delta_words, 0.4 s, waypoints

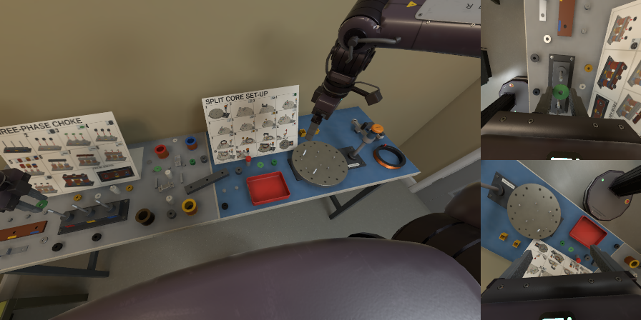R 244 397 409, 0 100 0, -61 0 -79, 110. L -634 539 206, 0 100 0, -22 0 97, 31. Base. Camera 711, 0 82 57, 100 0 0

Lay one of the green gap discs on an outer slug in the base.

R right 0 tipaway 0 L left 11 down 30 near 3 tipaway 0 close 6 B500500500
